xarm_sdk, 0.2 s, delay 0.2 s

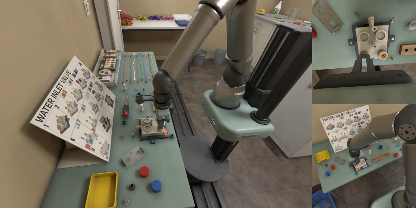R 429 151 886, 0 0 -100, -1 -100 0, 13. Base. Camera 515 555 1379, -11 -73 -67, -99 13 3
arm.set_servo_cartesian([428.7, 151.3, 886.2, 180.0, -0.1, -0.5])
arm.set_gripper_position(98)
base.move(0.0, 0.0, 0.0)

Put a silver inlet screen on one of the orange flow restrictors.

arm.set_servo_cartesian([428.1, 152.1, 869.0, 180.0, 0.0, -0.5])
arm.set_gripper_position(68)
